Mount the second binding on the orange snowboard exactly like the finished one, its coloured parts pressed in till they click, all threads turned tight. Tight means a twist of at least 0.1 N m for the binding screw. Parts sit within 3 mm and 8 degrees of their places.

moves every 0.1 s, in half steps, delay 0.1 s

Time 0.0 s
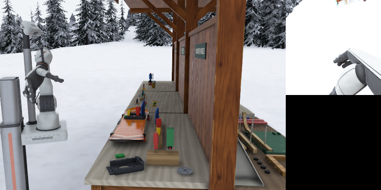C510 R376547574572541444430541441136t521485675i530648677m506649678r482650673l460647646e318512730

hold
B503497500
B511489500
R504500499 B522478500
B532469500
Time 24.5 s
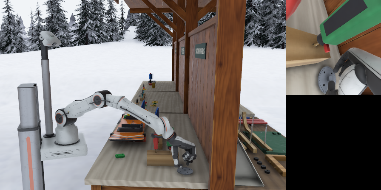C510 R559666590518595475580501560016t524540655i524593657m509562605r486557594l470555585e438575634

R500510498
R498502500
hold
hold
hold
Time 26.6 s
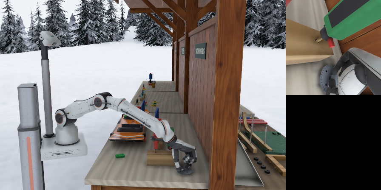C510 R560667590518595475580500560002t524547656i526581658m509561605r486557594l470555585e439576633

Rt501505497i501494496m500500496r500500496l501500496
Rt501507496i502490495m500499495
R498494500m500500495r500500496l501501496
R498476500t501509497i502491496m500500495r500500496l501501496
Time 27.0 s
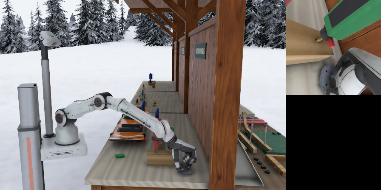C510 R560667590518595475580500560001t524548654i526580657m509561602r486557591l470556582e439576633

R498458502i501491496m500500495r500500496
R504444507500502500500t501509496m500500496r500501496l501501497
R513436514500506500500m500500496r500501496l500501497
R523424522500510500500m500500496r500501496l500501497
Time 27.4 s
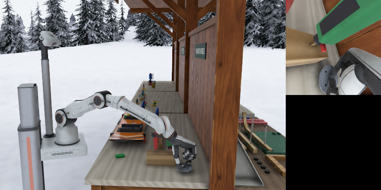C510 R560658591518595475581500559001t524548655i526579657m509561596r486557585l470557577e438573635

R531412530500512500500m500500496r499501496l500501497
R531404541500514500500
R524404546500514500500m500501497r499502498l500501498
R514408556500514500500
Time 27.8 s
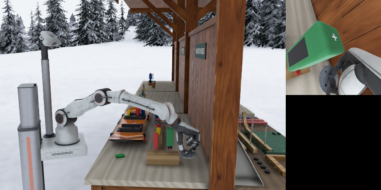C510 R567639598515595474586500550001t524548655i526579657m509561591r486558581l470558574e439569641

R505414564500516500500m500502498r500502498l500501499
R495422577500516500500
R486428582498516500500
R475440587498514500500
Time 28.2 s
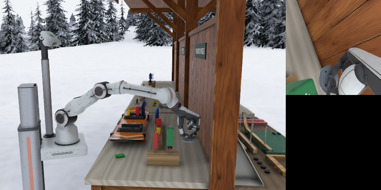C510 R568624610512595473591500541002t524548655i526579657m509563589r486560580l469559572e436560648

R466450591500514500500
R458462592500516500500
R452472592500516500500
R448482593500516500500
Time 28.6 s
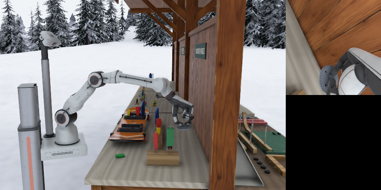C510 R561613630509595471596500530002t524548655i526579657m509564589r486560580l469559572e425544660

R444486593500516502500
R441492590500516502500
R437498591500516502500
R438504586500516502500
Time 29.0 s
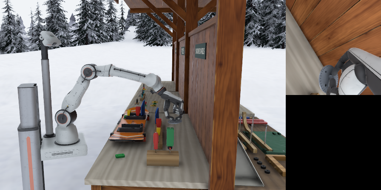C510 R548610652506595470599499516002t524548655i526579657m509564589r486560580l469559572e408532672

R436508587501516504500
R436512585501518504500
R435514583500518502500
R433518583498518502500
